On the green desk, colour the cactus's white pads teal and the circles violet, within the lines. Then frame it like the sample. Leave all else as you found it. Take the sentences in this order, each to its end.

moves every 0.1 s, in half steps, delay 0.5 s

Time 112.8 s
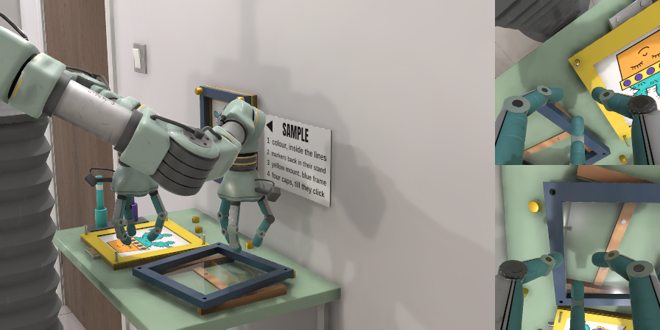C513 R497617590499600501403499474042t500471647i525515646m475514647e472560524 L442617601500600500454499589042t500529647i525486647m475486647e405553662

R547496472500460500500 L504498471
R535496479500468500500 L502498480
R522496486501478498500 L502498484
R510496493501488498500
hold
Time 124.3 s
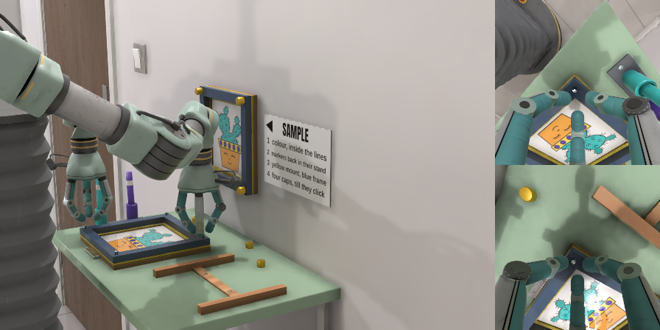C513 R472622628500600500416500445020t500478645i514508644m486508644e459562558 L408619648501600502476499597022t500520645i516491644m484491644e356549693

R517490490518488481500 L550496524527534490500
R520490490520488480500 L551496522527534490500
R521492488520488480500 L551496522529534491500
R521494488518488478500 L551496522527534493500
R524494488518488478500 L551496522527536493500
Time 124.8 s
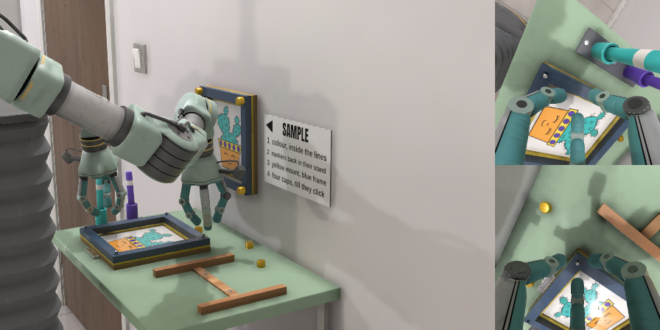C513 R477617627509599508420512442032t500476647i521512647m480512646e462563552 L418617653509598519499481598032t500524647i521488647m479488647e365549691

R521494488518488478500 L550496524526534492500
R521494491520488480500 L550498524526536492500
R519496491520488480500 L550498524527534490500
R519500491520490480500 L550498524527534490500
R517500493518490478500 L550496524527534490500
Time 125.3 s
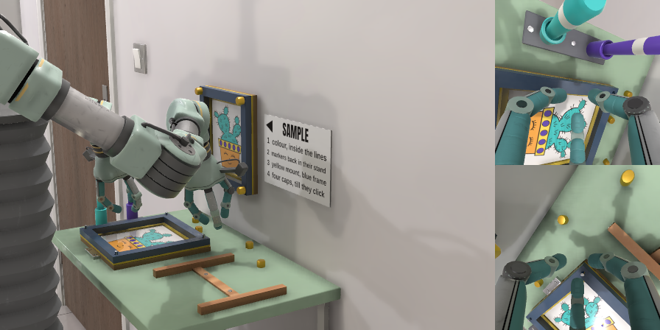C513 R481615625522595523428532438032t500476647i521512647m480512646e464567542 L429616658522591534522461589032t500524647i521488647m479488647e370550689

R518502496517490480500 L548498522526534492500
R524506500513492485500 L545500523526536492500
R529514504 L544504522526534492500
R530524509 L544510527520526492500
R525530516 L547520531514516495500
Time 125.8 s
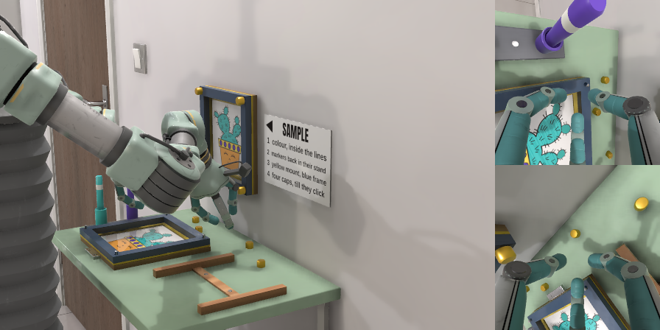C513 R487615624534586538441551438032t500476647i521512647m480512646e464570532 L441616664538582544540443571032t500524647i521488647m479488647e372552688

R519532518 L545530533507508497500
R514528518 L541536529
R509520511 L531532522
R505510506 L521522515
R502502501 L510510507
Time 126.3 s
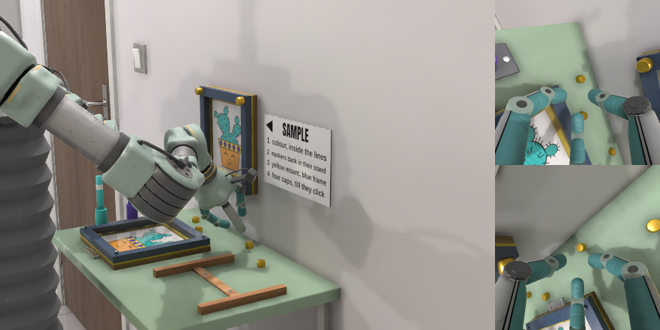C513 R492617625540579546449561440032t500476647i521512647m480512646e463572527 L452617670554570547552429547032t500524647i521488647m479488647e372551687

hold
hold
R498498499
hold
hold
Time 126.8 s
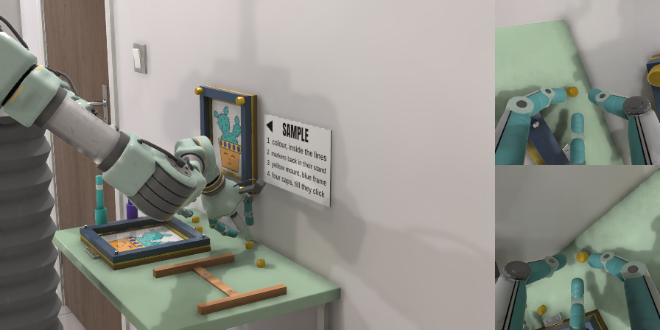C513 R496623628540579546449561440032t500476647i521512647m480512646e462572531 L460624676556568547553427543032t500524647i521488647m479488647e376552685

hold
hold
R498496499
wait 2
R505506504501498498500t500502499i497498499m503498499 L505506504t500499500i499500500m501500500
R510516510t500506498i492496497m507496497 L513514509
R515524513t500502499i497499499m502499499 L519522514
R515526516502498501500t500499501i502501501m498501501 L522524518
R512524514 L518522516
